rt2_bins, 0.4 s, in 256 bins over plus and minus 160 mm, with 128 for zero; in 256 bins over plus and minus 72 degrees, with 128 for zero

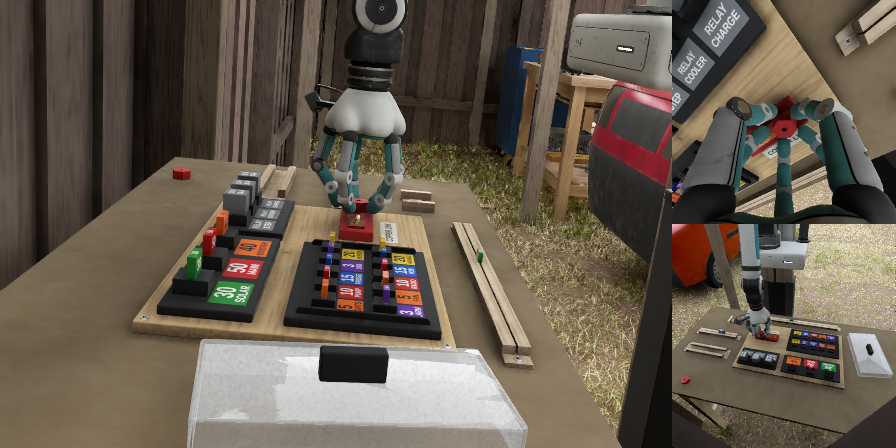R 462 46 906, 0 0 -100, -99 13 0, 37, tips 0 -27 147, 25 -8 147, 16 21 146, -16 22 146, -26 -8 147. Base. Camera 518 1090 1153, -3 -96 -26, -100 0 8

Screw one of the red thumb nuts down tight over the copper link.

0 128 128 128 128 128 129 209 128 133 129 124 130 128 125 126 128 130 124 128 132 130 128 128 128 128
